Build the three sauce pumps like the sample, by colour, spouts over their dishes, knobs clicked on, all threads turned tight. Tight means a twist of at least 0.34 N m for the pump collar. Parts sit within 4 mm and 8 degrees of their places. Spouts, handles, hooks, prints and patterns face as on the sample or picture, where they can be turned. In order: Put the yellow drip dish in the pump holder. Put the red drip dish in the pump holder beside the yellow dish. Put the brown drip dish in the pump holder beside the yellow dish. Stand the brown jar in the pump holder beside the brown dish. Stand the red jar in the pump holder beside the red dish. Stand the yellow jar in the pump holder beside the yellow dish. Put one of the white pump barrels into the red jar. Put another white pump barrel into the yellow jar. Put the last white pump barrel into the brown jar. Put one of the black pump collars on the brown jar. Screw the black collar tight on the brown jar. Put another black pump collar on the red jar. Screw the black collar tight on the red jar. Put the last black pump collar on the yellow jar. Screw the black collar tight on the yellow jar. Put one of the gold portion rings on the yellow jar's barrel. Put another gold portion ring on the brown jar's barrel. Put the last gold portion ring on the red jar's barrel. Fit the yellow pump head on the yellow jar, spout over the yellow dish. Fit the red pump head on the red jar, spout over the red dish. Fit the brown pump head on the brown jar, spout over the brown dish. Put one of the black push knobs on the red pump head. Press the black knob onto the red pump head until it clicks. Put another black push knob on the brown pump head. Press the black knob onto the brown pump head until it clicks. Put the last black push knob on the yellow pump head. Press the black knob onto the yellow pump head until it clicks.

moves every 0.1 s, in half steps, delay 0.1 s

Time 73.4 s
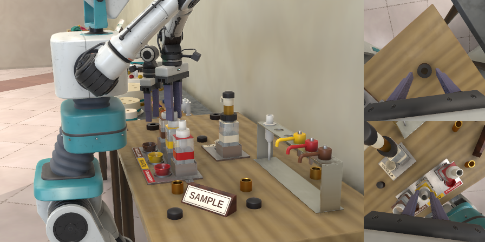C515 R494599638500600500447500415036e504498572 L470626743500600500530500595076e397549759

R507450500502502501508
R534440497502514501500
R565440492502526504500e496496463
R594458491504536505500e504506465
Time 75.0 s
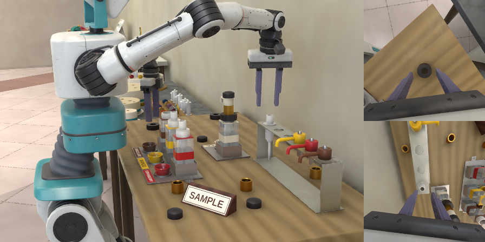C515 R569589630500599517400499502044e516515565 L470626743500600500530500595076e397549759

R506504501
hold
hold
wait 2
R500524500502500501500
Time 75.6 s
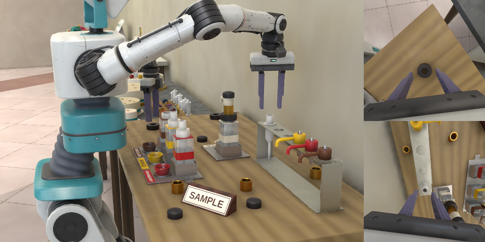C515 R570590630501599517400501504044e516517566 L470626743500600500530500595076e397549759

R498548499
R498554499
R500544500
R500526500
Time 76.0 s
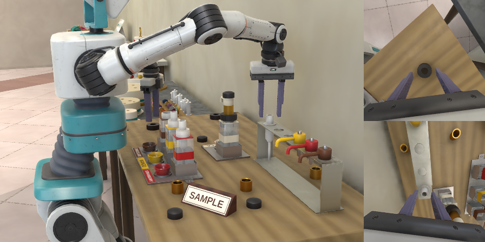C515 R570598630501598518400500504044e518520565 L470626742500600500530500595076e397549759

hold
hold
R500498500500500500460
R500500500500500500460
R499500502500500500460
